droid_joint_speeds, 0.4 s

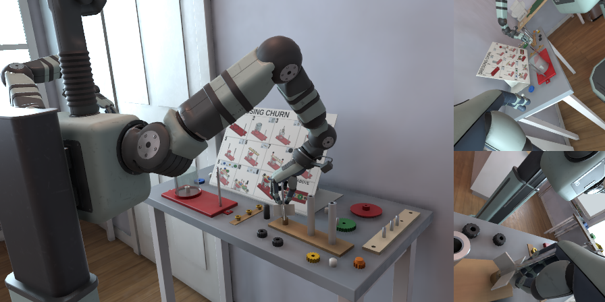R joints 152 45 -9 104 23 -66 -160, 345 -363 63, -1 3 -100, -45 89 3, 0, tips 13 34 104, 20 46 105, 5 44 105, -8 34 51. L joints 157 55 27 80 75 -67 -149, 419 380 229, -1 -1 -100, -17 98 -1, 81, tips 12 11 103, 20 -90 104, 5 -89 105, -8 -34 55. Torso joints 680. Base. Camera -477 -715 469, 81 51 -27, 52 -85 -7

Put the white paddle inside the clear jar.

[0.22, -0.06, -0.03, 0.04, 0.05, -0.13, 0.08, 1.00, 0.000, 0.000, 0.000, 0.000, 0.000, 0.000, 0.000, 0.000, 0.000, 0.000, 0.000, -0.005, 0.00, 0.00, 0.00, 0.00, 0.00, 0.00, 0.00, 0.00, 0.000, 0.000, 0.000, 0.000, 0.000, 0.000, 0.000, 0.000, 0.000, 0.000, 0.000, 0.000, 0.000, 0.000, 0.000, 0.000]
